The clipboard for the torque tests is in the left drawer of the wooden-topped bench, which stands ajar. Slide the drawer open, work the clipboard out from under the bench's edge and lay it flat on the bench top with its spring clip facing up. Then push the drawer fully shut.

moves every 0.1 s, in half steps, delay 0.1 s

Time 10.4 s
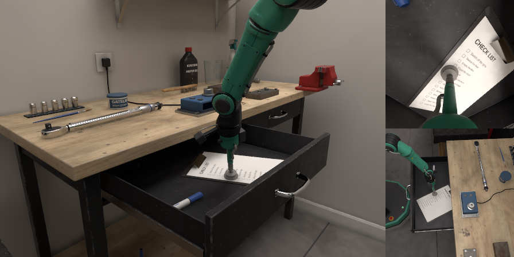C517 R527603452510595529455478587040e548477389

R501504498
hold
hold
hold
hold
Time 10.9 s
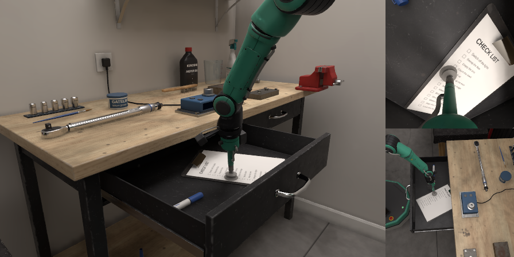C517 R528604452509596528455479587000e549479390

hold
hold
R487476515497500495500
R476450522488502490500
R469426518486500485500
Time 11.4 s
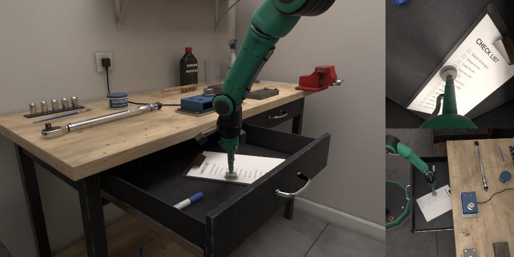C517 R526601453511596524455483588000e549480390

R475416499485500483500
R483410482489500482500
R498416466490500484500
R521442446495500490500
R541466431
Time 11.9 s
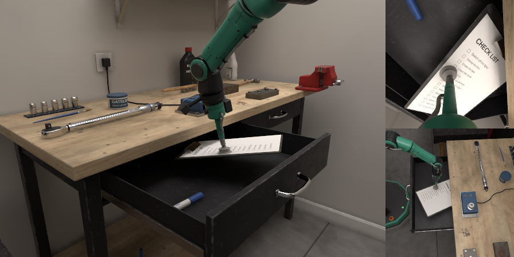C517 R523579448524597510454502589000e545466387

R551478419
R551476418
R551476419
R546472422503498499500
R528454425504494501500
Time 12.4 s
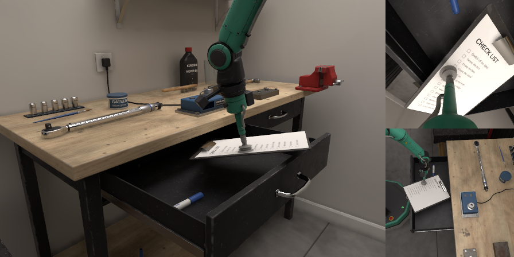C517 R537573426524597510454502589000e549441380

R508432429506492506500
R491416436510488509500
R480414445509486511500
R460432473510480509500
R441456502508472509500
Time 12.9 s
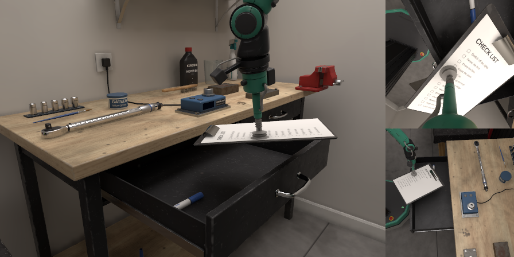C517 R537555409515597517446493584000e554421367

R423480530505466506500
R416496547505466506500
R414504553506464506500
R416504553506462506500
R420502554506462506500
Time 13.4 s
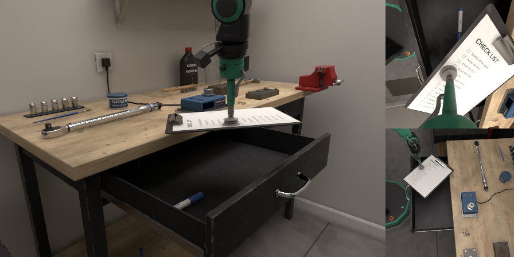C517 R518550416502597523424487564000e551422365

R422504555508464507500
R421506557506464506500
R420508561505464506500
R421510565505462506500
R420510567507462504500
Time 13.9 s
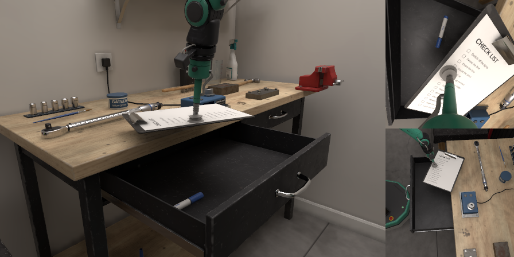C517 R495552431489597522406483530000e543437374

R422510568507464504500
R425512566505464506500
R435516559505470506500
R446522550505478504500
R458534539505488504500
